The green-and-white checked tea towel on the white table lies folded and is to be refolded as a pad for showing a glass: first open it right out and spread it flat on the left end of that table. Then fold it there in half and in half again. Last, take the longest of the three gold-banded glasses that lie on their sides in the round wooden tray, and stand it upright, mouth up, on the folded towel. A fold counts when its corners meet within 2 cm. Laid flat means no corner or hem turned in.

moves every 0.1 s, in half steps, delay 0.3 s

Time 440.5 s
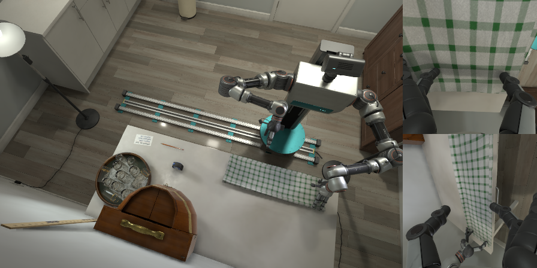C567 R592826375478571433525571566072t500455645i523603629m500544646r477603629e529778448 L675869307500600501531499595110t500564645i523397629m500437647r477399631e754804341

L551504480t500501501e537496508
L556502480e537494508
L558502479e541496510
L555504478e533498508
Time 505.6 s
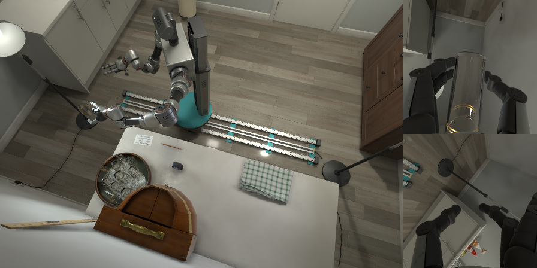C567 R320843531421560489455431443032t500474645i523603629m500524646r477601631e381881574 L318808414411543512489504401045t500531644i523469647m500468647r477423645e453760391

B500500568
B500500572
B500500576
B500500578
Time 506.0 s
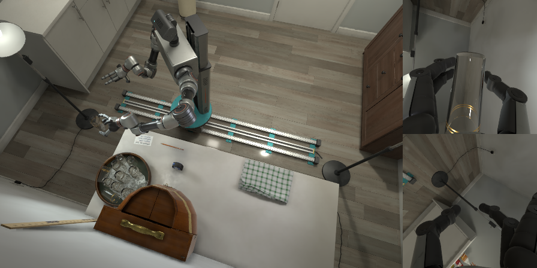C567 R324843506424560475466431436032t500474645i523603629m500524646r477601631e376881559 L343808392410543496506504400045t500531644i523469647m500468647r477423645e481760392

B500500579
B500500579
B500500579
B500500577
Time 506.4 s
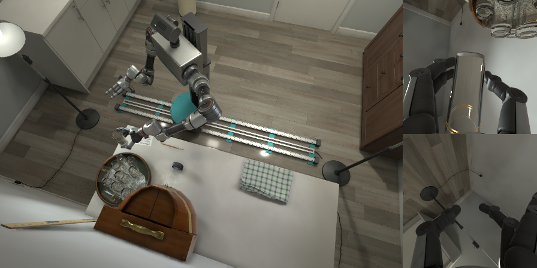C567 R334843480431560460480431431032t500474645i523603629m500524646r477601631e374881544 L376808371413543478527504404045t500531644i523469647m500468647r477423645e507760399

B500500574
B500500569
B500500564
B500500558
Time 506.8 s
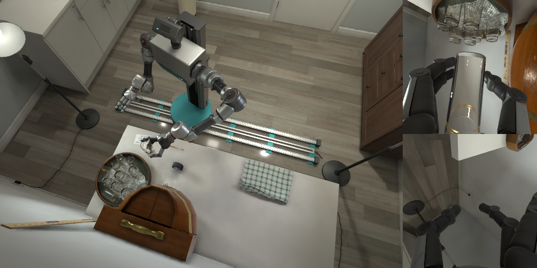C567 R355843449444560443499431428032t500474645i523603629m500524646r477601631e377881519 L425808356422543455551504414045t500531644i523469647m500468647r477423645e547760420

B500500551
B500500543
B500500535
B500500526
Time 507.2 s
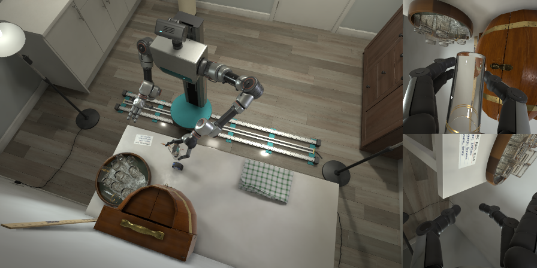C567 R375843431456560434513431429032t500474645i523603629m500524646r477601631e383881505 L461808353432543441567504426045t500531644i523469647m500468647r477423645e568760438

B500500517
hold
B500503501
B500511500
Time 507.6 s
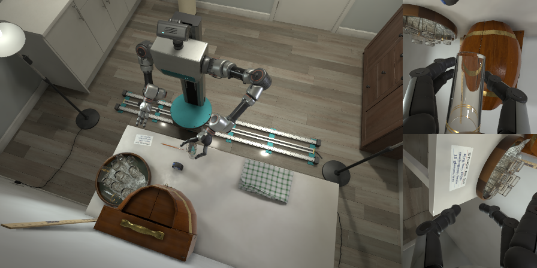C567 R386843424463560429520431430032t500474645i523603629m500524646r477601631e386881499 L480808354438543435574504433045t500531644i523469647m500468647r477423645e576760448

B500520500
B499528500
B499536500
B500544500
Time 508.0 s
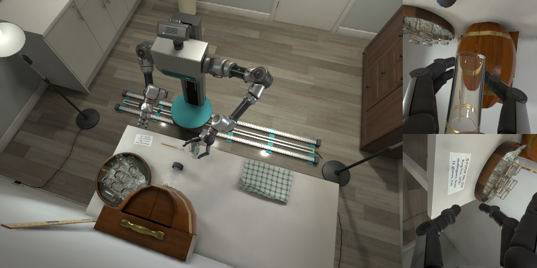C567 R389843422464560429520431431032t500474645i523603629m500524646r477601631e390881497 L483808354439543434574503433045t500531644i523469647m500468647r477423645e580760446

B500551500
B499556500
B499560500
B499564500
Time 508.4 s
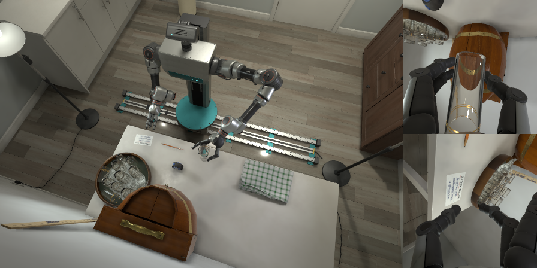C567 R406843417464560429520431431032t500474645i523603629m500524646r477601631e408881492 L499808348439543434574504433045t500531644i523469647m500468647r477423645e598760441

B499567500
B499568500
B499569500
B499568500
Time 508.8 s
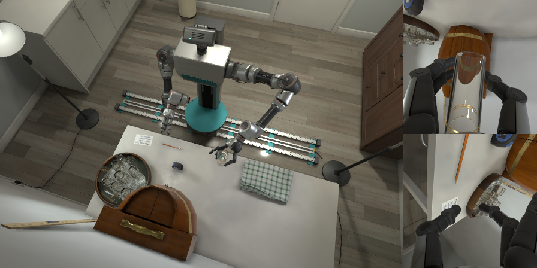C567 R432843409463560429520431431032t500474645i523603629m500524646r477601631e435881483 L526808340439543434574504433045t500531644i523469647m500468647r477423645e625760432

B499566500
B499562500
B499558500
B500553501
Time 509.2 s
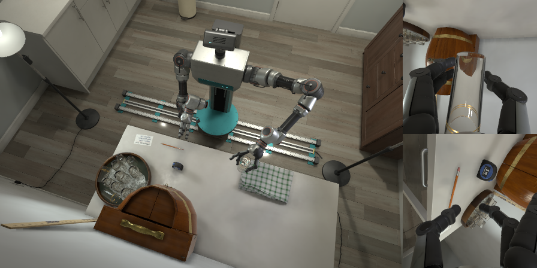C567 R461843400463560429520431431032t500474645i523603629m500524646r477601631e464881474 L555808331438543434574504433045t500531644i523469647m500468647r477423645e654760423

B500547501
B499540500
B499532499
B500524500
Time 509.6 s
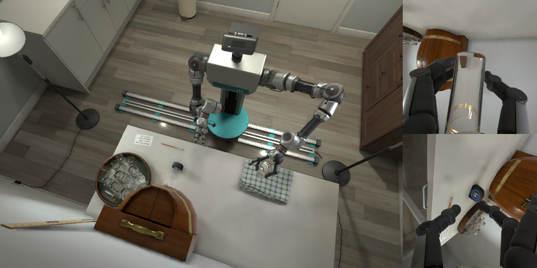C567 R483843393463560429521431431032t500474645i523603629m500524646r477601631e482881468 L577808324438543434574504433045t500531644i523469647m500468647r477423645e672760418

L497498502500500500500 B500516500
hold
hold
hold
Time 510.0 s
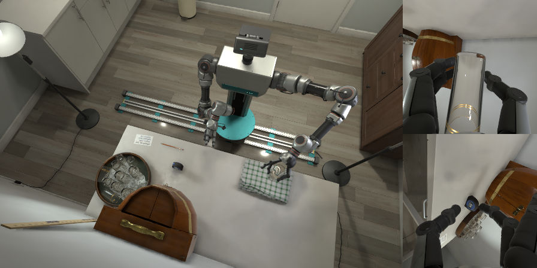C567 R497843389463560429521431431032t500474645i523603629m500524646r477601631e496881464 L591808320438543434574504433045t500531644i523469647m500468647r477423645e686760413

hold
hold
hold
hold
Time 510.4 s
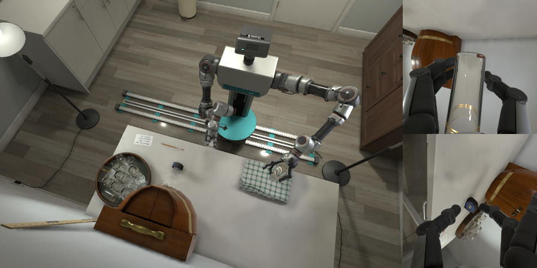C567 R498843388463560429520431431032t500474645i523603629m500524646r477601631e497881464 L591808320438543434574504433045t500531644i523469647m500468647r477423645e687760413

hold
L502518508500498500500
L505538516500494500500
L507560524500492500500
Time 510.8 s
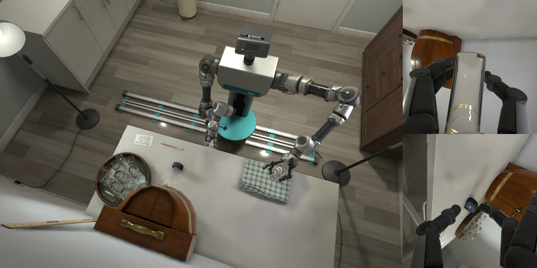C567 R498843388463560429520431431032t500474645i523603629m500524646r477601631e497881464 L592808319438543434574504433045t500531644i523469647m500468647r477423645e688760413

L509574530500490500500
L511582533500488500500
L511584533500488500500
L509584534500490500500
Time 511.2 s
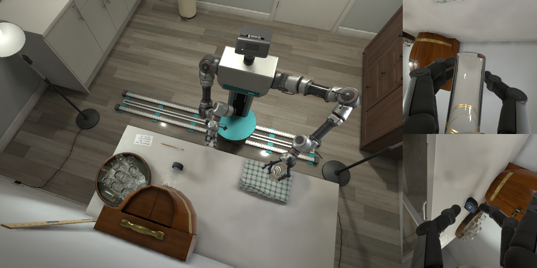C567 R498843388463560429520431431032t500474645i523603629m500524646r477601631e497881464 L593816322441543432577504436045t500531644i523469647m500468647r477423645e689763412

L508584533500490500500
L508584525500492500500
L507584519502494499500
L505576511e485532476
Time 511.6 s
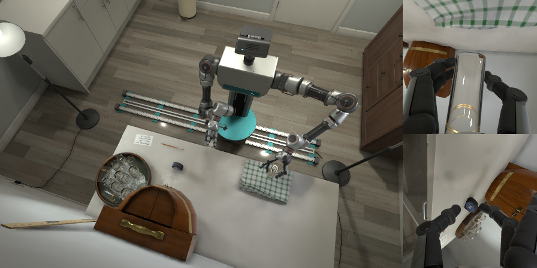C567 R498843388463560429520431431032t500474645i523603629m500524646r477601631e497881464 L595835330447543427582504443045t500531644i523469647m500468647r477423645e692773410

L500564504e473514472
L498548501e473502474
L500532500500500500500e476496480
L500516500e483496487
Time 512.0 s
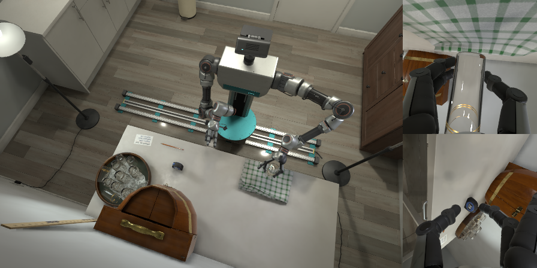C567 R498843388463560429520431431032t500474645i523603629m500524646r477601631e497881464 L597853334451543424585504447045t500531644i523469647m500468647r477423645e691782405

hold
hold
hold
hold
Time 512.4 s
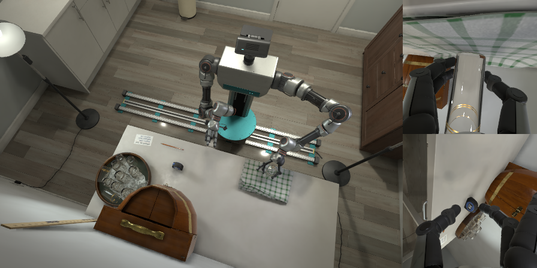C567 R498843388463560429520431431032t500474645i523603629m500524646r477601631e497881464 L596861334451543424585504447045t500531644i523469647m500468647r477423645e686782401

L500500500
L500502500
L500504500
L500506500e489494493
L501506502e486488492
L500504500e490490495
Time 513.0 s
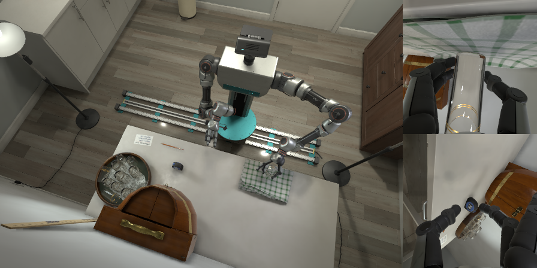C567 R498843388463560429520431431032t500474645i523603629m500524646r477601631e497881464 L596861334451543425585504447045t500531644i523469647m500468647r477423645e686782400

L500506500e492496495
L500506500
L500506500
L500504500
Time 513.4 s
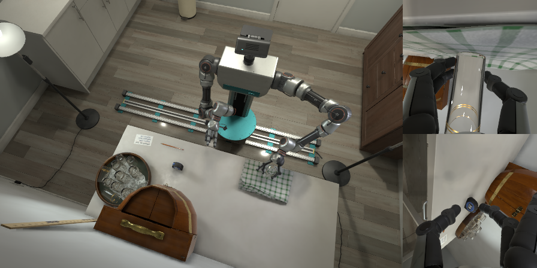C567 R498843388463560429520431431032t500474645i523603629m500524646r477601631e497881464 L596862334451543425585504447045t500531644i523469647m500468647r477423645e684781399

L500504500
L500506500
hold
L500500500
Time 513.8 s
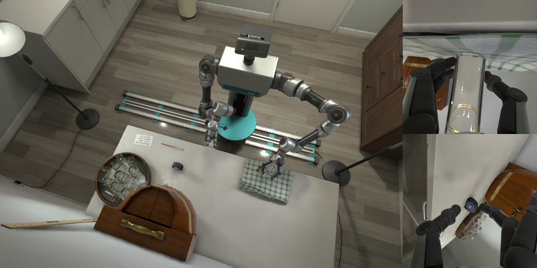C567 R498843388463560429520431431032t500474645i523603629m500524646r477601631e497881463 L597863334451543424585504447045t500531644i523469647m500468647r477423645e683781399

hold
hold
hold
hold
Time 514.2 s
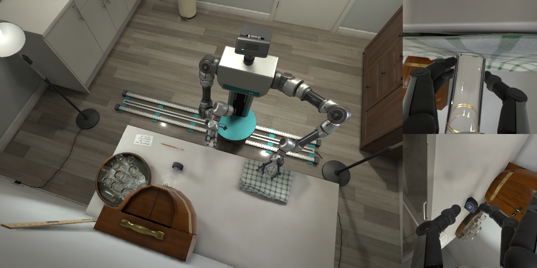C567 R498843388463560429520431431032t500474645i523603629m500524646r477601631e497882463 L597863334451543425585504447045t500531644i523469647m500468647r477423645e683781399

hold
Lt500478494i500521494m500521494
Lt500491498i500509498m500509498
Lt500501500i500499500m500499500
L500502500t500501500
Lt500501500i500498500m500498500
Lt500502500i500498500m500498500
Lt500504500i500496500m500496500r500497499
Lt500512500i500491500m500491500r500486493
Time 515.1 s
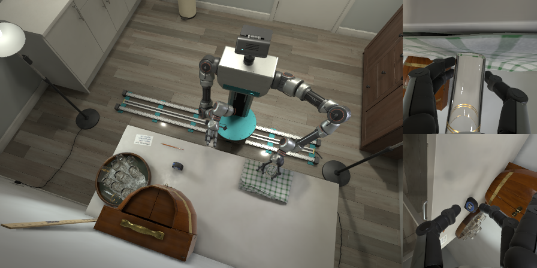C567 R498843388463560429520431431032t500474645i523603629m500524646r477601631e497881463 L596863334451543425585504447049t500533645i523467647m500466647r477423645e683781399

Lt500515500i500487500m500488500r500483491
Lt500512500r500484490
Lr500488491
Lr500491493
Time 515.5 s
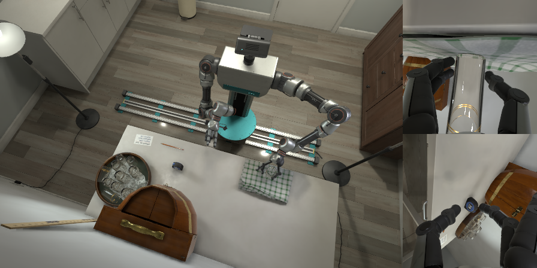C567 R498843388463560429520431431032t500474645i523603629m500524646r477601631e497881463 L597863334451543425585504447056t500537645i523464647m500463647r477419643e683781399

hold
Lr500496497
hold
hold
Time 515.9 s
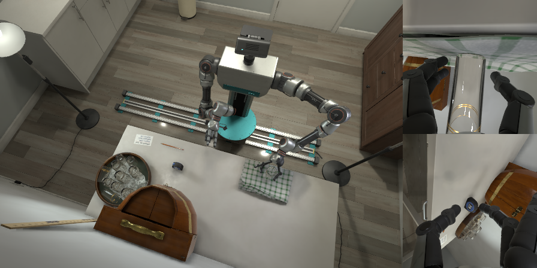C567 R498843388463560429520431431032t500474645i523603629m500524646r477601631e497881463 L596863334451543425585504447077t500548645i523453647m500453647r477401632e683781399

L507492512
L517484525
L528474539
L536468548
L540460543
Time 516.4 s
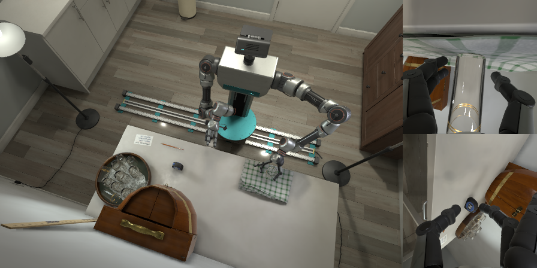C567 R498843388463560429520431431032t500474645i523603629m500524646r477601631e497881463 L598862336451543425585504447077t500548645i523453647m500453647r477398630e686781401

L542454535e558486572
L542450531e550484575
L543448528e544476576
L543448525e529462571
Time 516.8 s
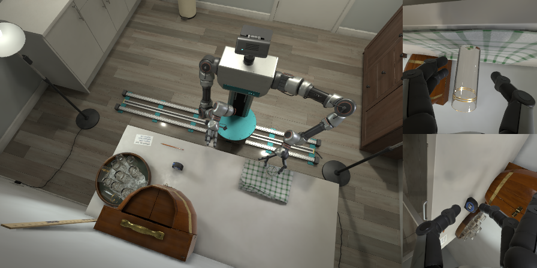C567 R498843388464560429520431431032t500474645i523603629m500524646r477601631e497881463 L606854345451543425585504447077t500548645i523453647m500453647r477398630e698779415

L542450523e520452567
L536458518e511458557
L526470512e507468542
L515486505e505482523
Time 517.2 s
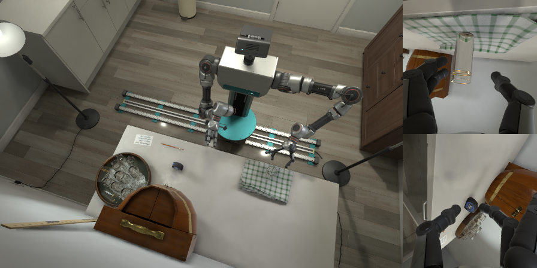C567 R498843388464560429520431431032t500474645i523603629m500524646r477601631e497882464 L615843351450543425585504447077t500548645i523453647m500453647r477398630e706771432

L505496501e500494507
Le500498500
hold
hold
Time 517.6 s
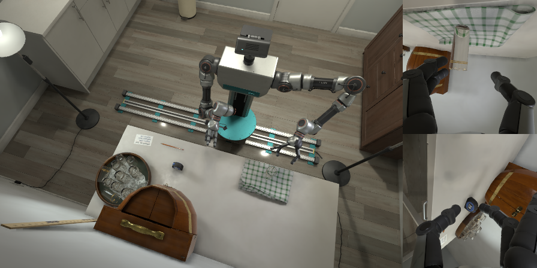C567 R498843388463560429520431431032t500474645i523603629m500524646r477601631e497882463 L620838354451543425585504447077t500548645i523453647m500453647r477398630e706767438

hold
hold
hold
hold
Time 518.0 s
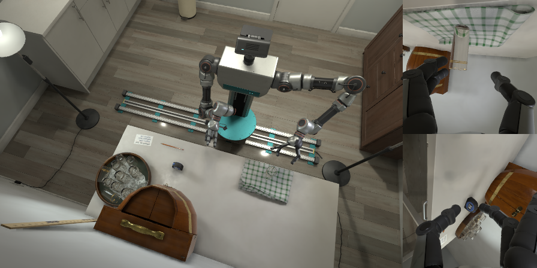C567 R498843388463560429520431431032t500474645i523603629m500524646r477601631e497881464 L620838354451543424585504447077t500548645i523453647m500453647r477398630e707767437

hold
hold
hold
hold
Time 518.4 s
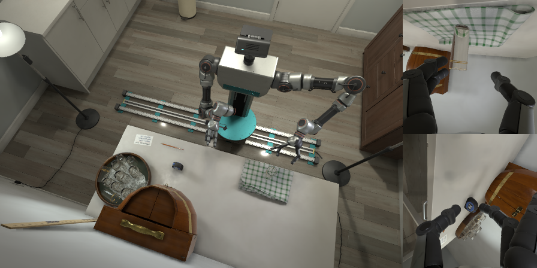C567 R498843388463560429520431431032t500474645i523603629m500524646r477601631e497881464 L620838354451543424585504447077t500548645i523453647m500453647r477398630e707767437

hold
hold
hold
hold
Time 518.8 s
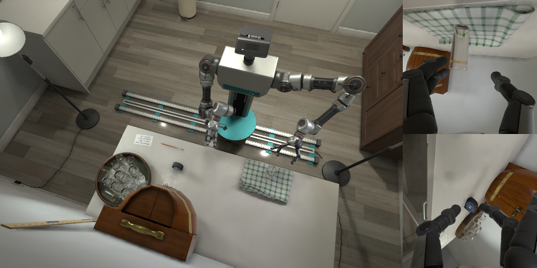C567 R498843388463560429520431431032t500474645i523603629m500524646r477601631e497881464 L620838354451543424585504447077t500548645i523453647m500453647r477398630e706767437

done
